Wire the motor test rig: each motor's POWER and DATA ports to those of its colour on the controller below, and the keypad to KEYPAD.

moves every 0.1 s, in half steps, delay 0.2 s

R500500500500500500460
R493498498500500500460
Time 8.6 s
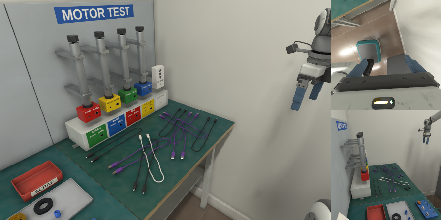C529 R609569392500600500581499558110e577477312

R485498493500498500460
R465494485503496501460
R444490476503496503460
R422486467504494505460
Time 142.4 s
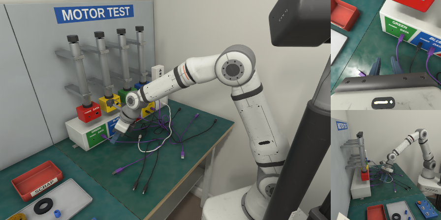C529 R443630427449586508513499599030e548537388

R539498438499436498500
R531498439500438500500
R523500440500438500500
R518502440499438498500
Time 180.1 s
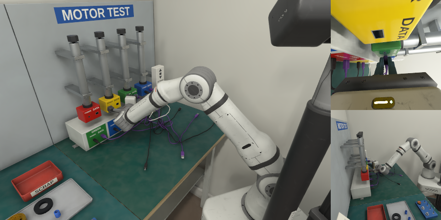C529 R462608490509499600502400499011e526556398

hold
hold
hold
R500500496
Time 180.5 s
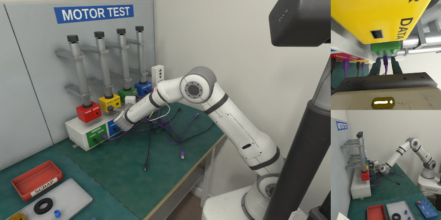C529 R462608490509499600502400499030e526556398

R500500487500494500500
R498498473501486502500
R498500454493482505500
R497504439482480509500
R502504437468490516500
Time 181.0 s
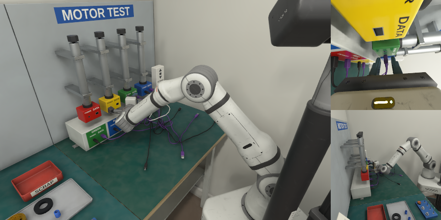C529 R462608487504499600502400498030e527554397

R512506442455500523500
R520508450447506529500
R527508458444510532500
R529508470444512532500
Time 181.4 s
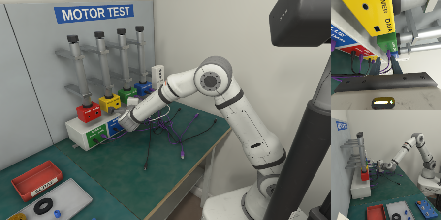C529 R462609475496519598513403520030e536544389

R526510478444512534500
R517508489445512536500
R510506498445512536500
R504506505447510535500
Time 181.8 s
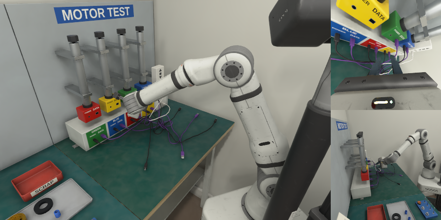C529 R468611468493555583536424553030e548537386

R504506500451504533500
R512508481460488525500
R518512457471472519500
R526516433481456511500
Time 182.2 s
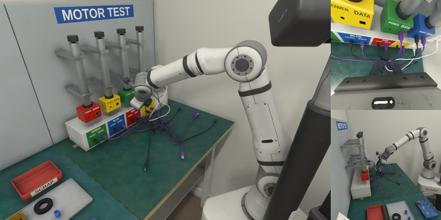C529 R470612468480579558555460573030e556534388

R527520417487442505500
R519524409490436502500
R510528407492434501500
R505532406492434501500
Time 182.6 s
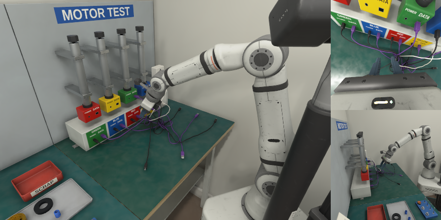C529 R474616455459584536533477592030e567529384

R504534407491434499500
R503534405490434497500
R504534407490434497500
R504528413490432497500
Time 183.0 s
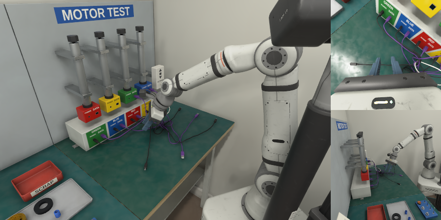C529 R476622436448585509488482598030e572528382

R504524426492432496500
R504520441493434494500
R506516453493434494500
R506514459493434494500
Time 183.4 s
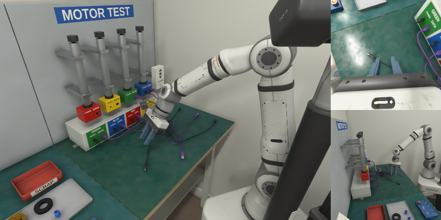C529 R477628419453586480444488582030e569529383

R508514463495436493500
R506514466495436491500
R506516470497440493500
R507526478498452494500
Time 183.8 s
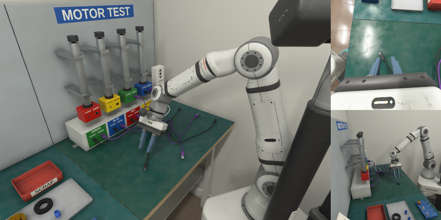C529 R478631409472587459412494547030e560532388

R506532483499468496500
R504530492499484498500
R499524498
R500512500500498500500
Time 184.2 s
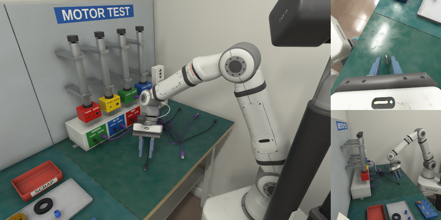C529 R479636404492587451401499514030e551536392

R500504500
hold
hold
hold
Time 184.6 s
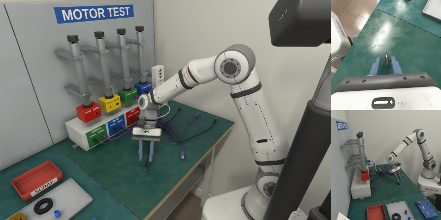C529 R479640404494587451401499511030e549538393

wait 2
R500508500
R498518501
R496530501502498499500
R497536503502496499500
R499532503
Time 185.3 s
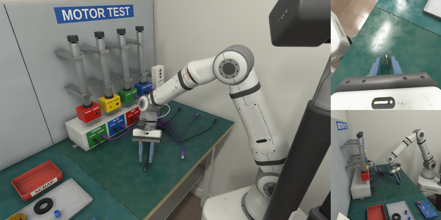C529 R479642404494587451401499511030e549538393

R499524503500498500500
R500512500500498500500
hold
hold
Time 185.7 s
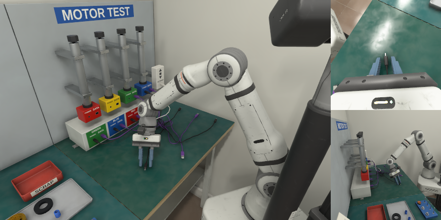C529 R479648405495587451400499509030e545541395

R500498500500500500470
hold
hold
R500500500
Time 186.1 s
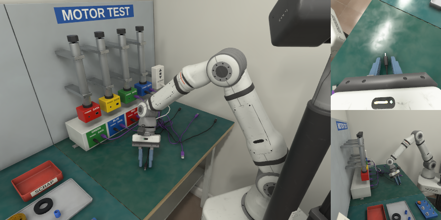C529 R479648405495587451400499508025e545541395

hold
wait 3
R500486500
R500468500
R499442503500502500500
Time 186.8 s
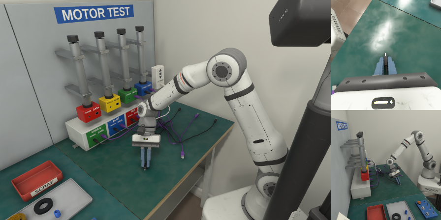C529 R479648405495587451400499508011e545541395

R497426510500508500500
R487422528500520500500
R479430546498536501500
R468442570498550501500
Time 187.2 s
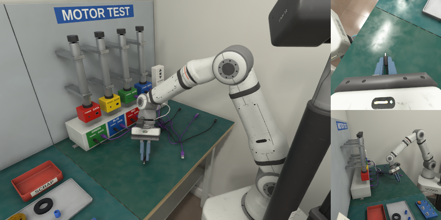C529 R478640405495587451400499510011e549538393

R466452581498560501500
R469460582500564500500
R476464579500566500500
R483466575501566502500
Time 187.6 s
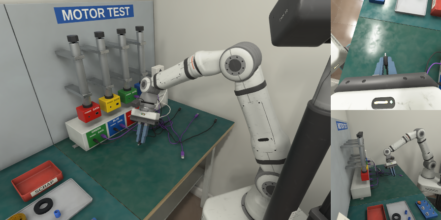C529 R473625419478587455410499543011e554536395

R488470571501566502500
R490472570500566500500
R490472570500566500500
R491474572501566502500
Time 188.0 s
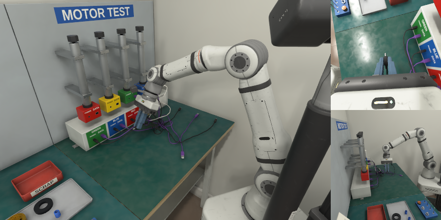C529 R469618433461586468435499576011e558535395

R491476572501566502500
R490478570500566500500
R488480571500564500500
R490482570501564502500
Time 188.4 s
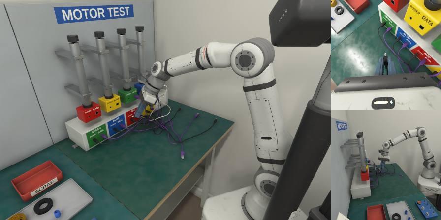C529 R467612450449586492484499599011e561533394

R490482570501566502500
R489484568501564502500
R488486566502560499500
R486496559502548499500
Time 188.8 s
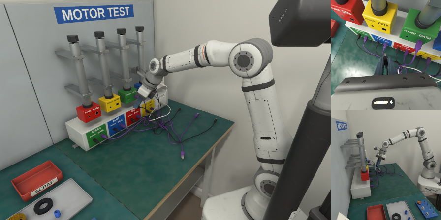C529 R465608465451586516530500595011e560534395

R481502546501534502500
R480508531501518502500
R485508516500506500500
R492506507
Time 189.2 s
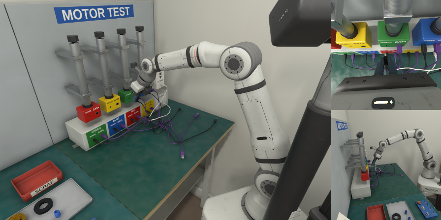C529 R461607477459585532561499579011e554537399

hold
hold
hold
hold
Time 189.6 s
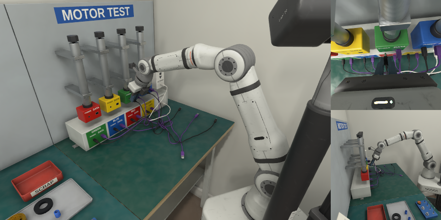C529 R459608479460585534563499577011e552539401

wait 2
R498500501
R495498504
R491498505
R489498506
R490500508
R492500507
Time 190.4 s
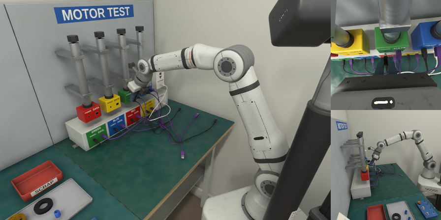C529 R458608480460585534563499577011e551540401

R490498508
R490498508
R489498511
R487498511
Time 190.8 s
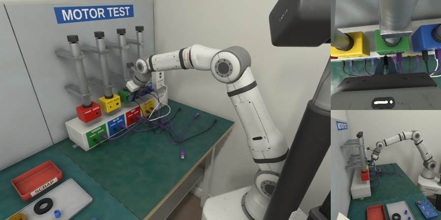C529 R457608481460586533563499577011e549541403

R487498511
hold
hold
R497498503
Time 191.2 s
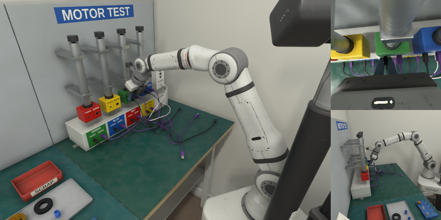C529 R456608482461586532563499577011e548542404

R502498499
hold
hold
R502498499500500500519
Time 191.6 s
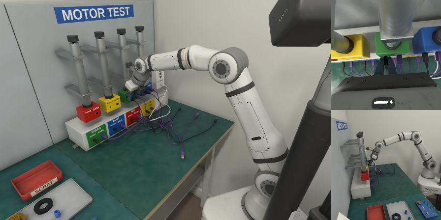C529 R456608482461586533563499577011e548542403

hold
hold
hold
hold
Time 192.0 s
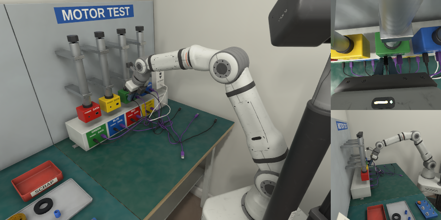C529 R456608482460585533563499577017e549542403

hold
R501498497
R504490494
R514480491500502500500
R532466482500510500500
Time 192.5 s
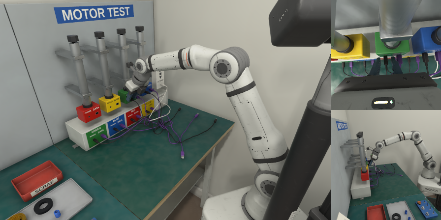C529 R456608482460585533563499577030e549541403

R550458475500520500500
R573462473500536500500
R590476477500550500500
R601494490499552498500
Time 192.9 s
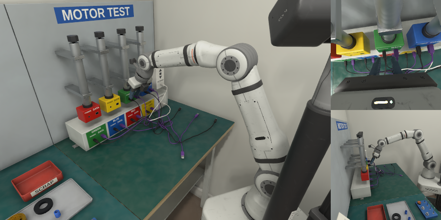C529 R462602478462585536569499573030e554537398

R608510504499548498500
R613526517497544499500
R614532524498542501500
R612536526499542498500
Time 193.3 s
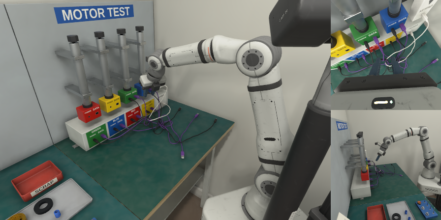C529 R479599476475585546588500548030e565531390

R612536526499542498500
R612536524499540498500
R614534524500540500500
R614536524500540500500
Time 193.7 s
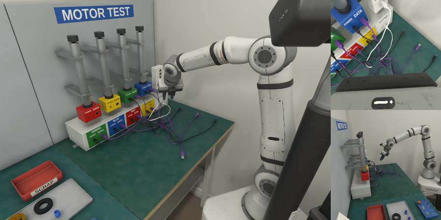C529 R506607481492586551599500515030e572529387

R613536522499540498500
R610538521499536498500
R610540519499532498500
R607544518500526500500
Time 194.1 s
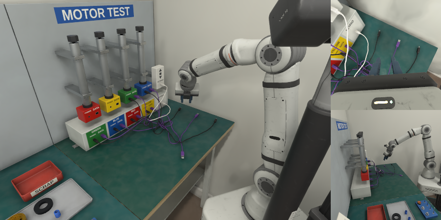C529 R527614486504586551600501490030e576528387

R606548516500522500500
R603550513500520500500
R598552510499518498500
R578554509499514498500
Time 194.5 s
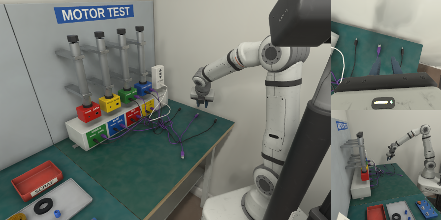C529 R550623490515586548595501469030e579528390

R556552507500510500500
R529542504
R511528500
R500514500
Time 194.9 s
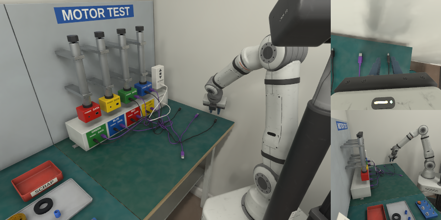C529 R569634492521586546591500458030e581530395

hold
hold
hold
hold
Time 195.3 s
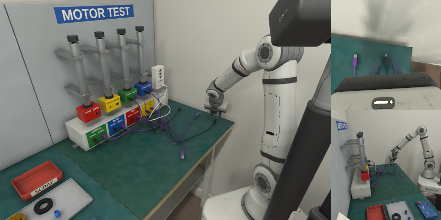C529 R571639493522586546590500457030e581530397

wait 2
R500508500
R500518500502502499500
R503530501
R503536501502502499500
R503532501
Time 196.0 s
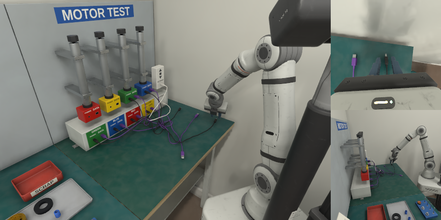C529 R571642493522586546590500456030e580531398

R500524500500502500500
hold
hold
hold
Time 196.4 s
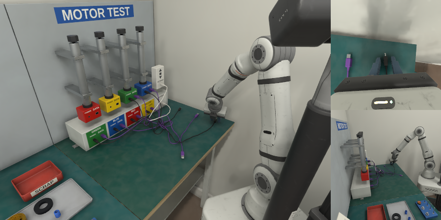C529 R571648493523586546589500455030e579532403

R500500500500500500470
hold
hold
hold
hold
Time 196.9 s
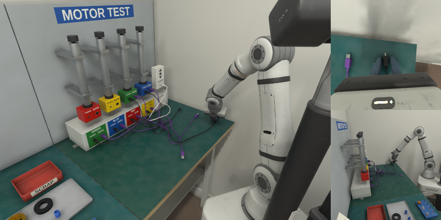C529 R571648493523586546589500455022e579533403

hold
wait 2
R500486500
R500470500
R497444499
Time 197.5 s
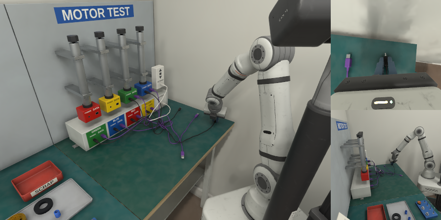C529 R571648493523586546589500455011e579533403

R490426497
R472422489
R450430480
R426442474
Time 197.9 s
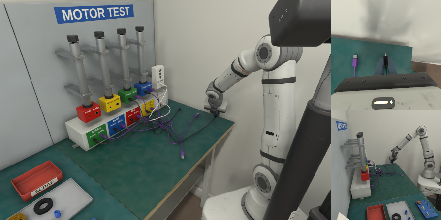C529 R571640493523586546589500455011e581530396

R412450469
R402454466
R399456465500498500500
R397460466500490500500
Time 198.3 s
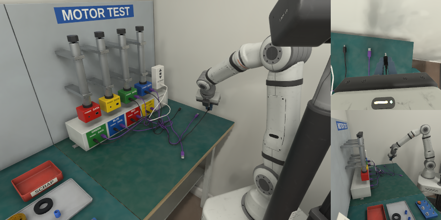C529 R556625487523586546589500455011e580528389

R397466466500480500500
R394470467500466500500
R390474469498458501500
R389478467498452501500
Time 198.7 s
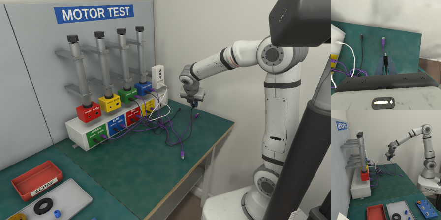C529 R538617481521585547591500459011e576528386

R387478467501452502500
R387480467501452502500
R386484468500452500500
R384488471500452500500
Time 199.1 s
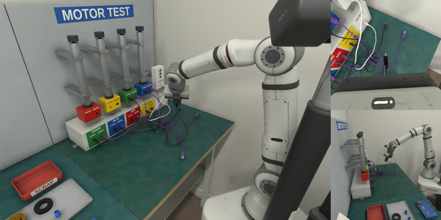C529 R515612474506586551599499489011e573528384

R386490470501452502500
R386492470499452503500
R386492468498452501500
R384494469500452500500
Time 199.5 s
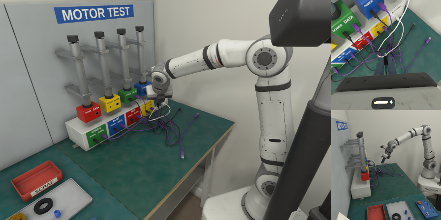C529 R487608466486585550596499527011e567530385

R386494468501452502500
R388494469501454502500
R392496474501458502500
R410502487500468500500
